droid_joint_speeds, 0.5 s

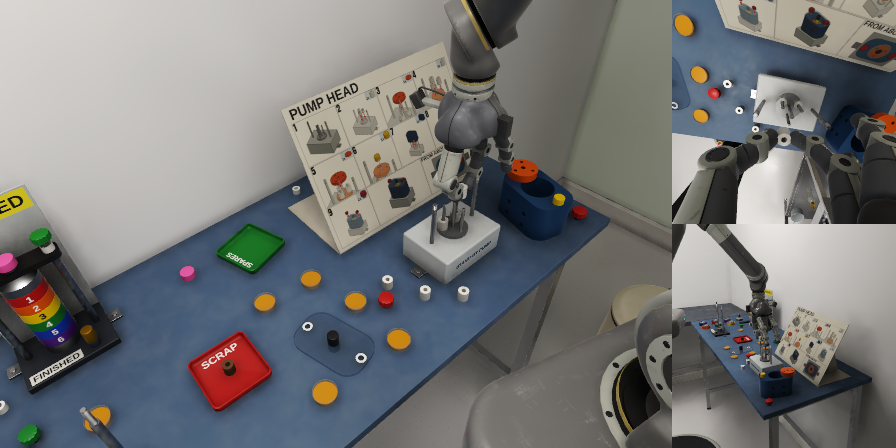R joints 1 21 -9 118 -10 46 42, 521 -80 182, 2 -4 -100, 43 -90 4, 13, tips 0 -19 175, 30 95 176, 0 17 177, -30 95 176. Torso joints 858. Base. Camera -13 329 703, 70 -23 -68, -37 -92 -7

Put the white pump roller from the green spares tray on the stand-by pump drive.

[0.03, 0.12, -0.01, 0.00, 0.08, -0.14, 0.08, 1.00, 0.000, 0.000, 0.000, 0.000, 0.000, 0.000, 0.000, 0.000, 0.000, 0.000, 0.000, 0.000, 0.000, 0.000, 0.000, 0.000]
